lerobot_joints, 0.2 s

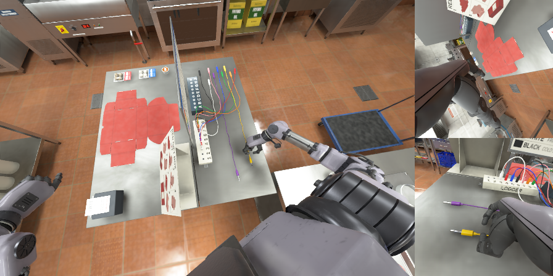R joints -27 49 103 88 -65 -47, 234 -368 31, -36 23 -90, 64 77 -6, 8, tips 15 30 108, 22 63 109, 5 43 74, -11 40 66, -27 38 60. L joints 3 55 123 49 -59 -72, 546 431 353, 76 41 -49, -28 90 33, 71, tips 15 12 123, 26 -104 124, 5 -44 74, -11 -40 66, -27 -37 59. Torso joints 559. Base. Head -34 69. Camera 206 -32 843, 30 -20 -93, -57 -82 0
{"right_j1.pos": -26.5, "right_j2.pos": 49.1, "right_j3.pos": 102.7, "right_j4.pos": 88.4, "right_j5.pos": -64.5, "right_j6.pos": -47.5, "right_grip.pos": 9, "right_thumb_x.pos": 15.0, "right_thumb_y.pos": 29.6, "right_thumb_z.pos": 108.5, "right_index_x.pos": 22.3, "right_index_y.pos": 62.8, "right_index_z.pos": 109.2, "right_middle_x.pos": 5.0, "right_middle_y.pos": 43.2, "right_middle_z.pos": 73.7, "right_ring_x.pos": -11.3, "right_ring_y.pos": 39.8, "right_ring_z.pos": 65.5, "right_little_x.pos": -27.1, "right_little_y.pos": 37.7, "right_little_z.pos": 59.5, "left_j1.pos": 3.4, "left_j2.pos": 55.2, "left_j3.pos": 123.4, "left_j4.pos": 48.7, "left_j5.pos": -58.8, "left_j6.pos": -72.4, "left_grip.pos": 74, "left_thumb_x.pos": 15.0, "left_thumb_y.pos": 12.3, "left_thumb_z.pos": 123.0, "left_index_x.pos": 25.8, "left_index_y.pos": -104.4, "left_index_z.pos": 124.5, "left_middle_x.pos": 5.0, "left_middle_y.pos": -43.6, "left_middle_z.pos": 74.2, "left_ring_x.pos": -11.3, "left_ring_y.pos": -40.1, "left_ring_z.pos": 66.2, "left_little_x.pos": -27.0, "left_little_y.pos": -37.3, "left_little_z.pos": 59.4, "t1.pos": 558.7, "forward.pos": 0.0, "left.pos": 0.0, "turn_left.pos": 0.0, "pan.pos": -34.4, "tilt.pos": 68.8}

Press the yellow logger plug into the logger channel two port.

{"right_j1.pos": -28.3, "right_j2.pos": 47.4, "right_j3.pos": 103.4, "right_j4.pos": 86.6, "right_j5.pos": -63.6, "right_j6.pos": -47.9, "right_grip.pos": 8, "right_thumb_x.pos": 14.7, "right_thumb_y.pos": 30.0, "right_thumb_z.pos": 108.2, "right_index_x.pos": 22.2, "right_index_y.pos": 62.9, "right_index_z.pos": 109.3, "right_middle_x.pos": 5.0, "right_middle_y.pos": 43.2, "right_middle_z.pos": 73.5, "right_ring_x.pos": -11.5, "right_ring_y.pos": 39.8, "right_ring_z.pos": 65.6, "right_little_x.pos": -27.2, "right_little_y.pos": 37.8, "right_little_z.pos": 59.0, "left_j1.pos": 3.1, "left_j2.pos": 55.6, "left_j3.pos": 123.4, "left_j4.pos": 48.8, "left_j5.pos": -58.5, "left_j6.pos": -72.3, "left_grip.pos": 75, "left_thumb_x.pos": 15.0, "left_thumb_y.pos": 12.0, "left_thumb_z.pos": 123.1, "left_index_x.pos": 25.9, "left_index_y.pos": -104.4, "left_index_z.pos": 124.4, "left_middle_x.pos": 5.0, "left_middle_y.pos": -44.0, "left_middle_z.pos": 74.1, "left_ring_x.pos": -11.1, "left_ring_y.pos": -39.4, "left_ring_z.pos": 66.4, "left_little_x.pos": -26.9, "left_little_y.pos": -37.4, "left_little_z.pos": 59.3, "t1.pos": 558.7, "forward.pos": 0.1, "left.pos": -0.1, "turn_left.pos": 0.0, "pan.pos": -34.4, "tilt.pos": 68.8}
